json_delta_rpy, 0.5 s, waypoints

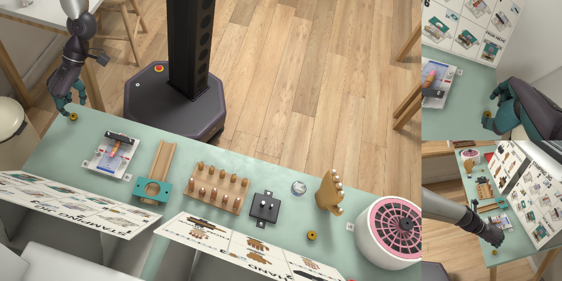R 569 146 77, 0 9 -100, 100 1 0, 24, tips 15 20 124, 16 74 125, 6 43 74, -10 40 66, -21 39 60. Base. Camera 848 812 942, -45 -30 -84, -64 76 7

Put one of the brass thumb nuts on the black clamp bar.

{"arm": {"position": {"x": 5.3, "y": -24.1, "z": -27.6}, "rotation": {"roll": -5.2, "pitch": 0.3, "yaw": 9.9}, "thumb": {"thumb_x": 0.0, "thumb_y": -0.4, "thumb_z": 0.0}, "index": {"index_x": -0.1, "index_y": 0.3, "index_z": 0.0}, "middle": {"middle_x": -0.1, "middle_y": 0.1, "middle_z": -0.5}, "ring": {"ring_x": 0.0, "ring_y": 0.0, "ring_z": -0.8}, "little": {"little_x": 0.2, "little_y": 0.0, "little_z": 0.1}}}
